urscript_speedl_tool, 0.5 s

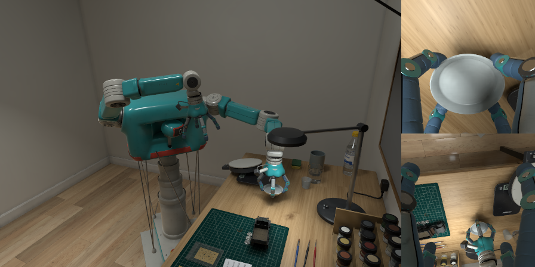R -16 369 1006, 12 99 5, 96 -13 25, 126, tips 0 -73 123, 72 0 123, 0 72 123, -72 0 123. L 267 610 928, 0 100 -1, -96 0 27, 67, tips 0 40 123, 40 0 123, 0 -40 123, -39 0 123. Camera 666, -2 35 94, 100 5 0

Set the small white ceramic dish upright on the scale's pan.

speedl(in_tool([0.023, 0.065, 0.118, -0.44, 0.05, 0.27]), a=5) # right
rq_move(0) # right
set_thumb([0.000, 0.000, 0.000]) # right
set_index([0.000, 0.000, 0.000]) # right
set_middle([0.000, 0.000, 0.000]) # right
set_ring([0.000, 0.000, 0.000]) # right
speedl(in_tool([-0.193, 0.070, -0.012, -0.01, 0.01, 0.04]), a=5) # left
rq_move(149) # left
set_thumb([0.000, 0.000, 0.000]) # left
set_index([0.000, 0.000, 0.000]) # left
set_middle([0.000, 0.000, 0.000]) # left
set_ring([0.000, 0.000, 0.000]) # left
